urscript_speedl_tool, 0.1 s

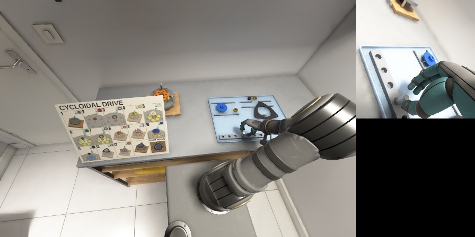R 339 629 336, -1 100 0, -49 0 87, 19, tips 13 24 104, 20 54 105, 5 55 105. Base. Head -6 57. Camera 691, 0 83 55, 100 0 0

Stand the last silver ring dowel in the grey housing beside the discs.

speedl(in_tool([-0.006, 0.005, 0.028, 0.00, 0.00, 0.00]), a=5)
rq_move(196)
set_thumb([0.000, 0.000, 0.000])
set_index([0.000, 0.000, 0.000])
set_middle([0.000, 0.000, 0.000])
set_base([0.000, 0.000, 0.00])
set_head([0.00, 0.00])
